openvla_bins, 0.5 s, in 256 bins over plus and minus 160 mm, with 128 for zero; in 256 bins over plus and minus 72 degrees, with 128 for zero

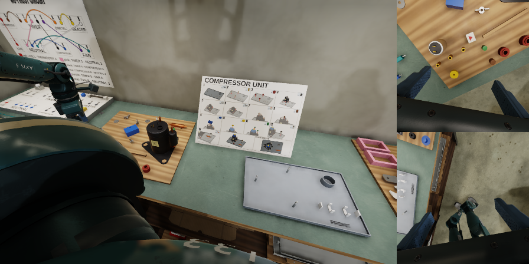R 472 232 149, -1 75 66, 26 64 -73, 110. L -434 -21 634, 1 76 65, 53 55 -65, 110. Base. Head 40 41. Camera 553, 0 -75 -66

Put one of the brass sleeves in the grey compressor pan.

128 128 128 128 128 128 255 128 128 128 128 128 128 255 156 114 128 128 128
